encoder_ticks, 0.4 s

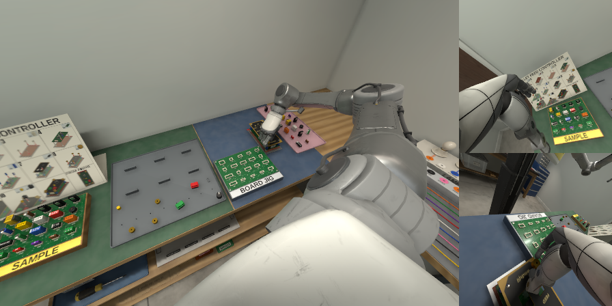R joints 23 83 -49 67 -51 83 53, 441 -561 58, 1 1 -100, -22 98 1, 14, tips 16 29 122, 18 72 123, 7 47 80, -11 43 71. L joints 52 73 -16 126 73 -100 54, 580 344 418, 0 0 -100, -100 0 0, 104, tips 9 10 133, 25 -112 135, 6 -113 135, -11 -113 131. Torso joints 819. Base. Head -39 48. Camera 116 -52 635, 51 -42 -75, -63 -77 0
2308,2991,1491,2808,1472,2989,2646,14,16,29,122,18,72,123,7,47,80,-11,43,71,2644,2879,1867,3483,2882,907,2659,104,9,10,133,25,-112,135,6,-113,135,-11,-113,131,819,0,0,2048,1601,2598

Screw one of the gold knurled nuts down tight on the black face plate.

2483,2928,1390,2786,1193,3221,2260,14,16,29,122,17,71,123,7,47,80,-11,43,71,2643,2880,1869,3484,2883,907,2660,104,9,10,133,25,-112,135,6,-113,135,-11,-113,131,819,0,0,2048,1602,2598
